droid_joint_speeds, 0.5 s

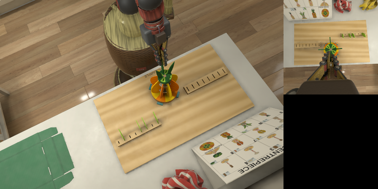R joints -13 -32 23 122 2 51 -7, 376 92 275, 25 9 -96, 32 -95 0, 2. Torso joints 138. Camera 780 29 1028, -34 -4 -94, 12 99 -8

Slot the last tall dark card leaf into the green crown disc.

[0.00, 0.01, 0.04, 0.04, 0.00, -0.08, -0.01, 1.00, 0.000]
